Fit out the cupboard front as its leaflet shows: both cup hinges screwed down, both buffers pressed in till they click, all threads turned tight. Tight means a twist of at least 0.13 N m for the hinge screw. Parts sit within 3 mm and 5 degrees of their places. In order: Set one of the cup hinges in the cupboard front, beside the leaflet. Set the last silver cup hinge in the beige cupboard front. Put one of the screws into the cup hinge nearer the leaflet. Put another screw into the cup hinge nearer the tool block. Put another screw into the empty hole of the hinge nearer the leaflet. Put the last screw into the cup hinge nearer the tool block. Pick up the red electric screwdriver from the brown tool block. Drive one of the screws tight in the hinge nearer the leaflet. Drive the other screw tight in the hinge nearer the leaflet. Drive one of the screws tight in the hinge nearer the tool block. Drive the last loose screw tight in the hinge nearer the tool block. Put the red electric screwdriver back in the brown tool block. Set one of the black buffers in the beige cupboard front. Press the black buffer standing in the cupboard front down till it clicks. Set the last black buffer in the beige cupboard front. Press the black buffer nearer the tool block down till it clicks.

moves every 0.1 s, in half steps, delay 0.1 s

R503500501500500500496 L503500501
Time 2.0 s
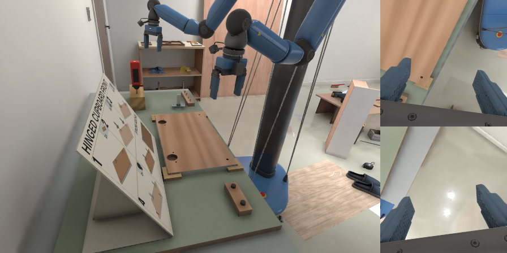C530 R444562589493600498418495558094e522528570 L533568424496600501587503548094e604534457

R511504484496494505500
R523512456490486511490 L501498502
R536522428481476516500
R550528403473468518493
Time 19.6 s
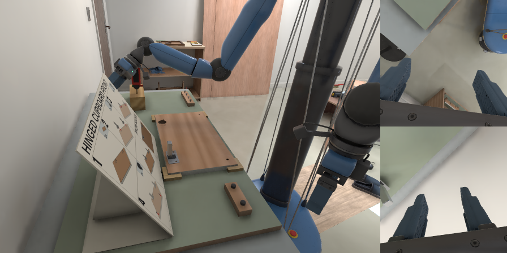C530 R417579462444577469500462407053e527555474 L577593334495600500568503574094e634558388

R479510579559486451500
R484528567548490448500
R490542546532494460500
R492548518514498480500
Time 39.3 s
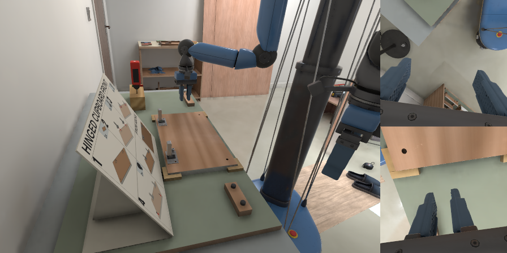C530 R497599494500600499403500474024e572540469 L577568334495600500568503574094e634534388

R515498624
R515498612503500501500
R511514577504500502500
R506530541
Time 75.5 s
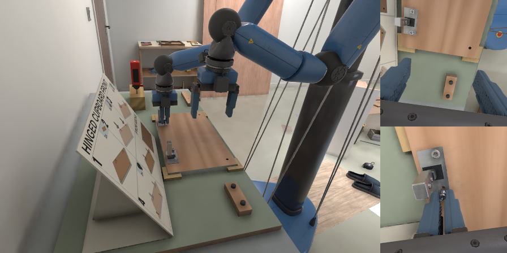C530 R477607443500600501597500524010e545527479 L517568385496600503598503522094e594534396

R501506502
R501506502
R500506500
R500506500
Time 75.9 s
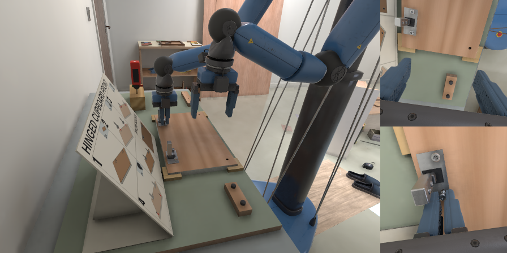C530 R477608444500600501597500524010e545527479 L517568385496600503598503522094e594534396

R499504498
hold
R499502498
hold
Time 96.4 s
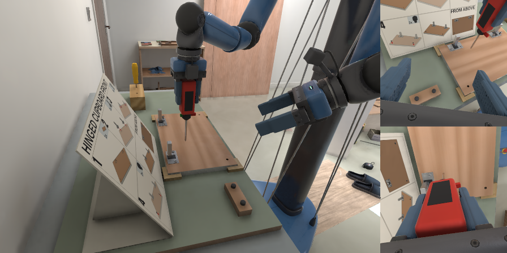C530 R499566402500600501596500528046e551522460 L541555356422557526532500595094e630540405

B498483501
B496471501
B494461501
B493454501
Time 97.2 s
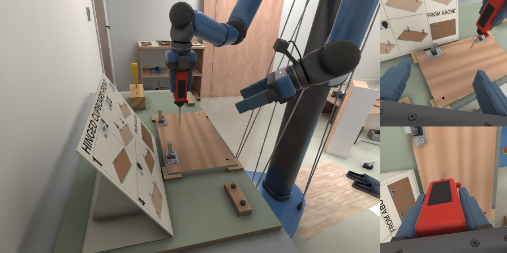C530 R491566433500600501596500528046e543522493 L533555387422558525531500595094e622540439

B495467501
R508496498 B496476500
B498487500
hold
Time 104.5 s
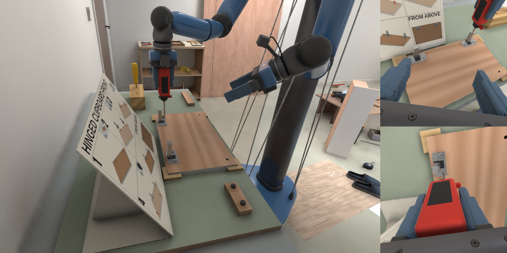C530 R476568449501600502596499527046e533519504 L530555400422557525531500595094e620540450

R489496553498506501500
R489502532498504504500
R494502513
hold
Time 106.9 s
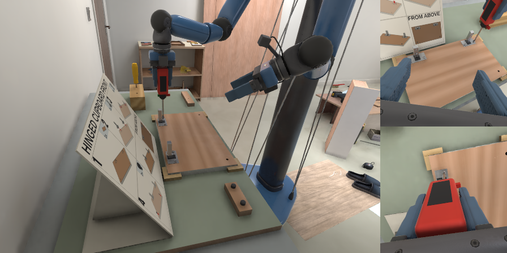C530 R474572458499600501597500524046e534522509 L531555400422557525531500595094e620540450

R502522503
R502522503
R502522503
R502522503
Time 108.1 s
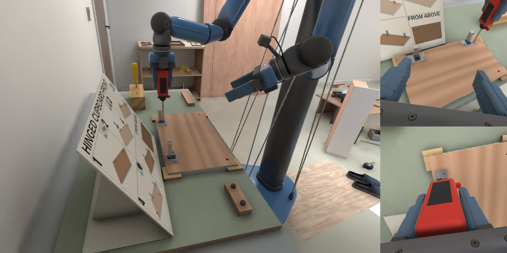C530 R474574458500600501597500525047e534522509 L531555400422557525531500595094e620540450

hold
R502518503
hold
hold
R502510503500500500500
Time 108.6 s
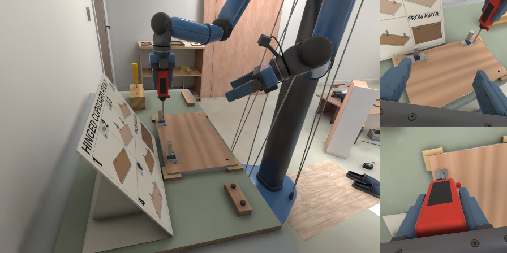C530 R474574458499600501597500526046e534522509 L531555400422557525531500595094e620540450

R502504503500496500500
R502492503
R500480504
R494464513
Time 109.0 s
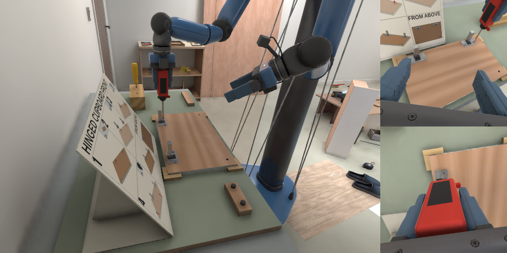C530 R474574458500600501596500528046e535523510 L530555400422557525531500595094e620541450

R484458524
R463464547499502503500
R443466568497502506500
R432464577493502509500
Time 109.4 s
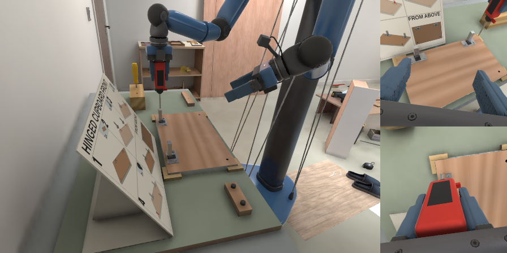C530 R467566466498600501596502527046e531522514 L531555400422557525531500595094e620540450

R429462581493502509500
R432464582499502505500
R434468581501502502500
R434472581502502496500
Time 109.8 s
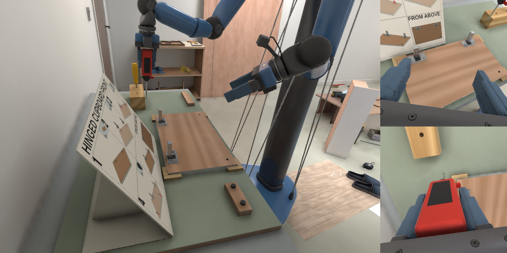C530 R451559484494600498596507525046e523520521 L530555400422557525531500595094e620540450

R438478576505502492500
R456498556505502492500
R475514533504500495500
R492512514
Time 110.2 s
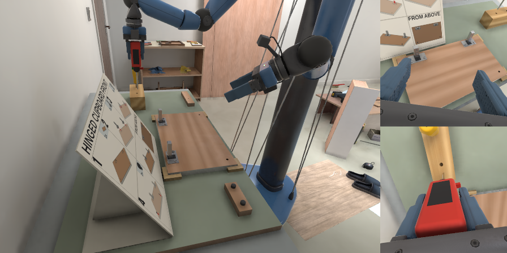C530 R438557498499600500597501524046e514513524 L530555400422557525531500595094e620540450

R502500503500500500500
hold
R504496500
R503500501
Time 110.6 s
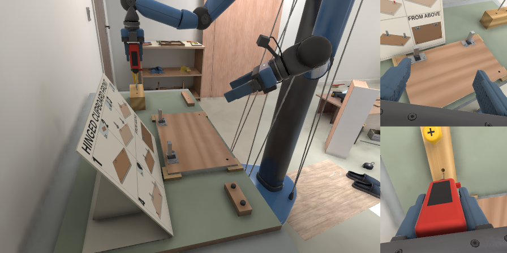C530 R438558499500600501597500525046e513512524 L530555400422557525531500595094e620540450

R499510505
R498522508
R500524504
R503526501
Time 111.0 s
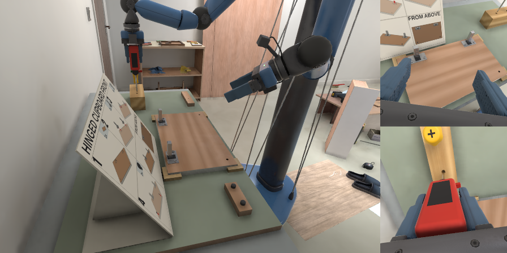C530 R437562500500600501597500524046e513513525 L530555400422557525531500595094e620540450

R503532501499500503500
R503540501
R503544501
R503544501
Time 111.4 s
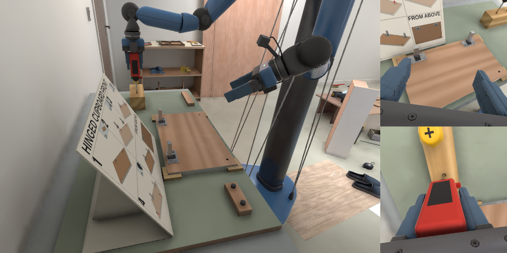C530 R437571500499600501597501524046e514513525 L530555400422557525531500595094e620540450

R503534501
R503520501500500500500
R503506501
hold
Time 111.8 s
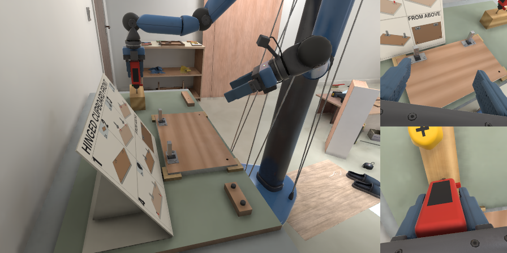C530 R437578500499600501597500524046e514513525 L530555400422557525531500595094e620540450

hold
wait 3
R504496500
hold
hold
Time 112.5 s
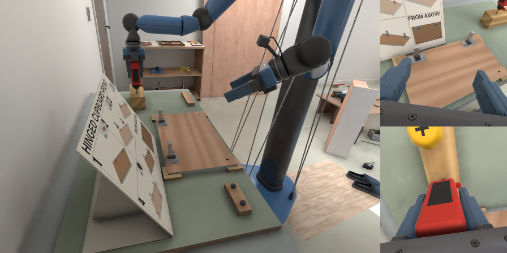C530 R437578500499600501597501524046e514513525 L530555400422557525531500595094e620540450

R503498501499500498518
hold
R503496501500500500500
hold
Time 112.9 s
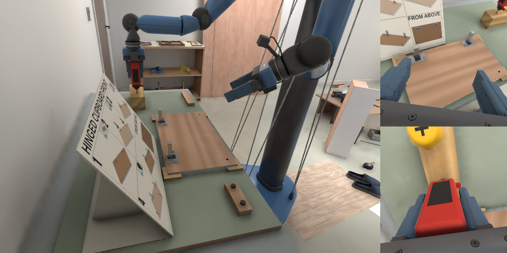C530 R437578500500600501597500524046e514513525 L530555400422557525531500595094e620540450

hold
hold
hold
hold
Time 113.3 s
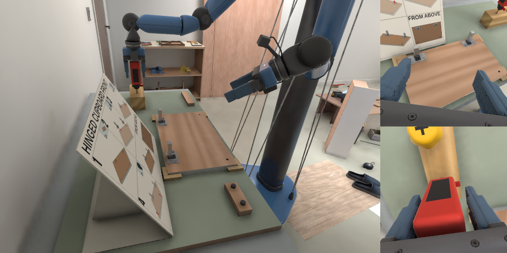C530 R437578500500600501597500524064e514513525 L530555400422557525531500595094e620540450

hold
R503468501499500503500 L505516474502484499492
R503436501499500505500 L511538445504466500478
R505414501498498508500 L517556418504454500500
R510408506498494513500 L521566402504446500464
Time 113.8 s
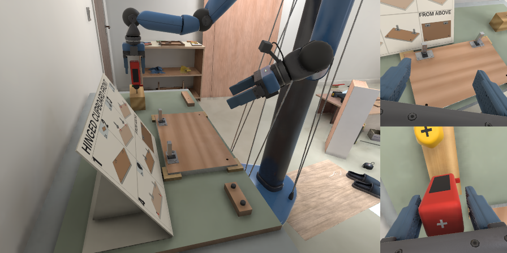C530 R437569500497600500597503525064e516515525 L531561391419557513514498599094e620540452

R520436511496486525500 L521564406502450499500
R532472516497478539500 L518556417500456500500
R544490523499472545500 L518552420499460498482
R561494533505462553500 L519558414497460499500
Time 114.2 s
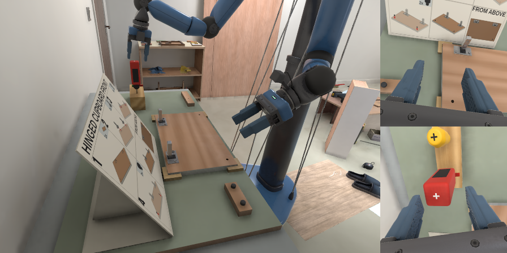C530 R442557502474597496590526536064e533528531 L535575371419557485479496598051e620540451

R578496542515454556500 L522564408495458499488
R592498546527448554500 L521568409496460498500
R601498550537448550500 L516572414496464498500
R608498553544446544500 L506566436496476498500
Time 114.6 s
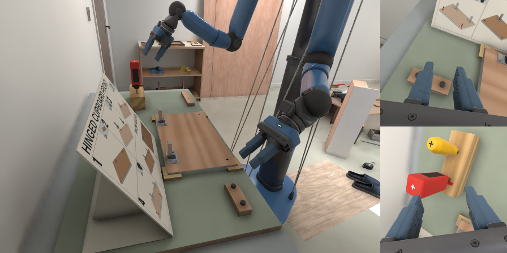C530 R460556512440580492555548569064e570540543 L539589352428558461451498587032e616541444

R611498555551446540500 L496554465496488498500
R611498555555450535500 L494534485
R609500552557452529500
R590500542550460522500 L503500501
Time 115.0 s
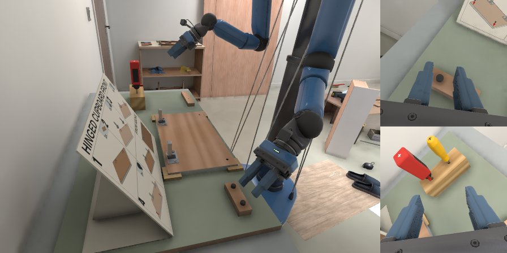C530 R484555523423563493510524597064e607534557 L538599344432558454444500583032e613540439

R565500531539474514500
R536502518521486508500
R513502506508494502500
hold
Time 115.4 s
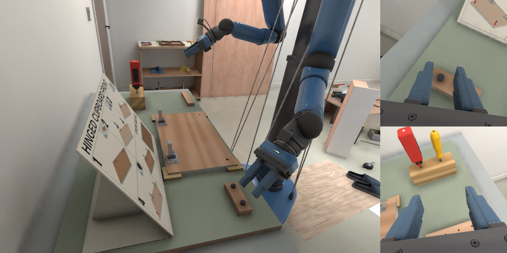C530 R496555529418557493491500600064e619528562 L539599344432558454444500583032e614540439

hold
hold
hold
hold
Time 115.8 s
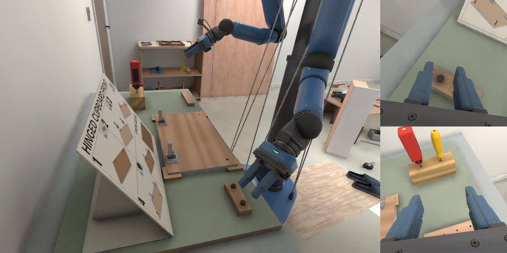C530 R495555529418557493491500600064e619528562 L539599344432558454444500583032e613540439

R503502501 L504498502
hold
R503502501
hold
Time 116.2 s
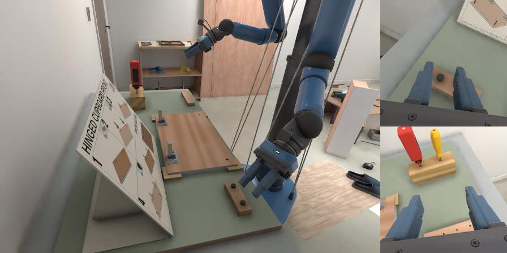C530 R496555529418557493491500600064e619528562 L539599344432558454444500583032e614540439

hold
L492516495501500502495
L484534489501500502492
L487536489
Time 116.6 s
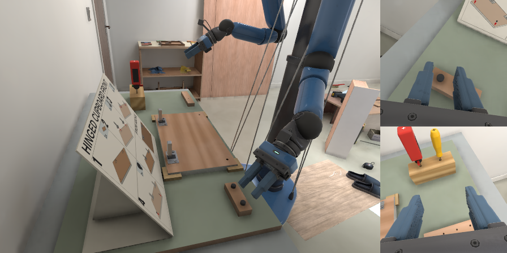C530 R496555529418557493491500600064e619528562 L538602344432558454444500583032e612540436

L493530492
L498516497
L501504502
hold
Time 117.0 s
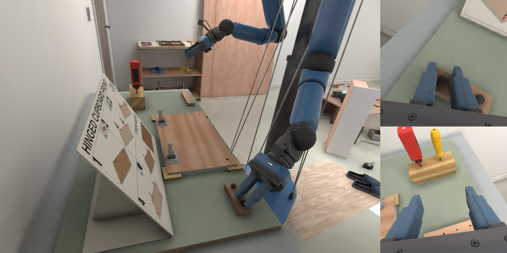C530 R496555529418557493491500600064e619528562 L536607342432558454444500583024e610539433

L503498501500500500476
hold
hold
L501500502
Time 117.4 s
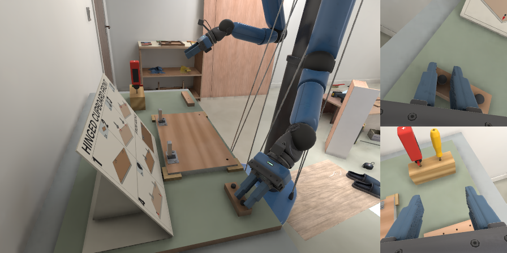C530 R496555529418557493491500600064e619528562 L536607342432558454444500583013e610539433

hold
hold
L501486502
L502470503499498503500
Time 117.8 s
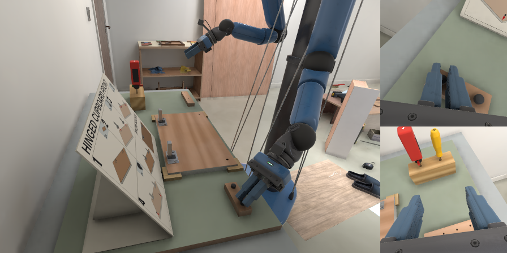C530 R496555529418557493491500600064e619528562 L536606342432558454444500583012e611540434

L500456516497496511500
L498452532495494519500
L496466549492488521500
L498484564490484522500
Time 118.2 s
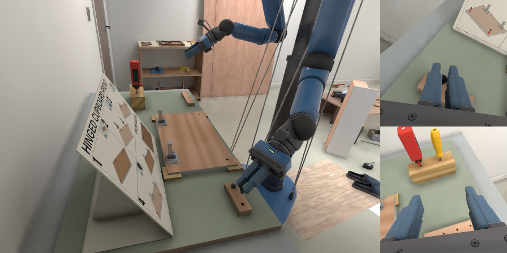C530 R496555529418557493491500600064e619528562 L535598349429548449440496580012e615540443

L500494572490482522500
L504502590487482513500
L508504609481482500500
L513504604486484496500
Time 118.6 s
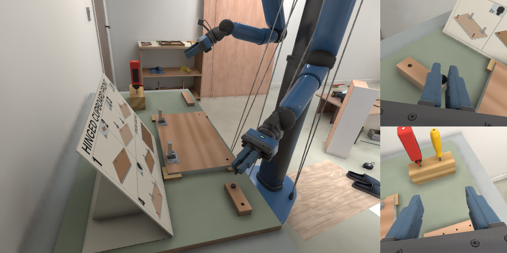C530 R496555529418557493491500600064e619528562 L535598368433535434429499571012e627539455

L513502585497488495500
L512506576501488495500
L513510574509488492500
L514512571521488488500
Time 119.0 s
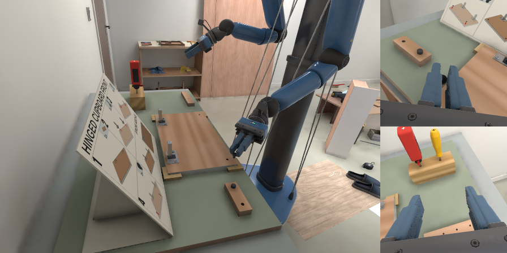C530 R496555529418557493491500600064e619528562 L538599387442539429423502563012e638538454

L515516565526490485500
L514514555524492486500
L510508536517496490500
L505502516509498495500
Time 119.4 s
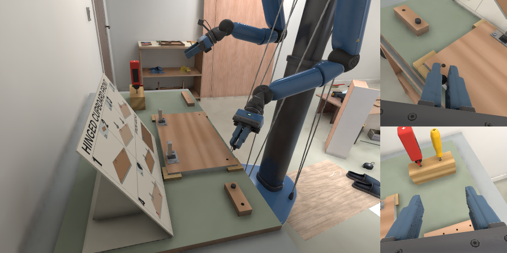C530 R496555529418557493491500600064e619528562 L541602398451557434419499559012e642537450

hold
hold
hold
hold
hold
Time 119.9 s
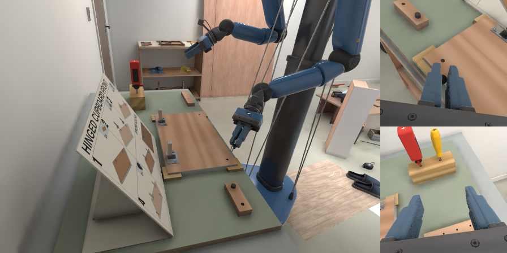C530 R496555529418557493491500600064e619528562 L541602399452558434419499558012e642537450

L500500500
hold
L500500500
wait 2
L487502478
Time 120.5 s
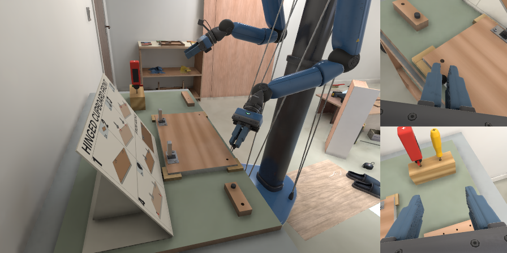C530 R496555529418557493491500600064e619528562 L540602399452558434419499558012e642537450

L473506458
L473508458
L476508468
L485510479
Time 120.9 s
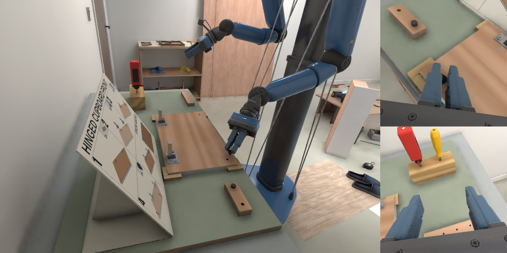C530 R496555529418557493491500600064e619528562 L534604389452558434419499558012e634539451

L496510489
L501508497
L503508501
L501510502
